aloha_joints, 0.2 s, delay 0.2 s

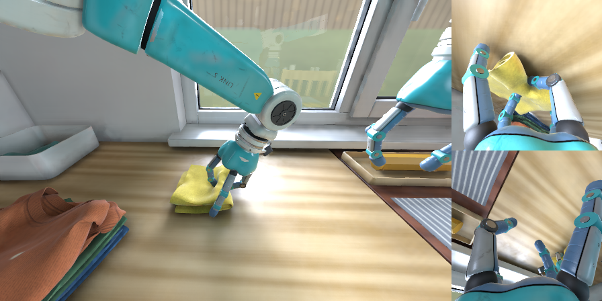R joints 83 73 -85 128 91 -75 -6, 360 -256 147, -1 1 -100, 20 98 1, 45, tips 0 -30 123, 96 0 109, 0 29 123, -93 0 111. L joints 93 -3 -109 54 -83 82 -24, 454 13 15, 6 44 -90, -13 -89 -44, 9, tips 0 10 120, 76 0 122, 0 -12 120, -75 0 122. Torso joints 399. Base. Head 0 30. Camera 167 0 275, 87 0 -50, 0 -100 0
[1.623, -0.054, -1.905, 0.937, -1.456, 1.436, -0.410, 0.07, 0.000, 0.010, 0.120, 0.076, 0.000, 0.122, 0.000, -0.012, 0.120, -0.075, 0.000, 0.122, 1.456, 1.272, -1.483, 2.238, 1.581, -1.303, -0.110, 0.36, 0.000, -0.030, 0.123, 0.096, 0.000, 0.109, 0.000, 0.029, 0.123, -0.093, 0.000, 0.111, 0.399, 0.000, 0.000, 0.000, 0.000, 0.524]

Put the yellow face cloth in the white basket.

[1.651, -0.017, -1.891, 0.989, -1.445, 1.448, -0.393, 0.00, 0.000, -0.003, 0.112, 0.076, 0.000, 0.122, 0.000, 0.009, 0.107, -0.075, 0.000, 0.122, 1.456, 1.272, -1.483, 2.239, 1.581, -1.303, -0.110, 0.36, 0.000, -0.030, 0.123, 0.096, 0.000, 0.109, 0.000, 0.028, 0.123, -0.096, 0.000, 0.109, 0.399, 0.000, 0.000, 0.000, 0.000, 0.523]
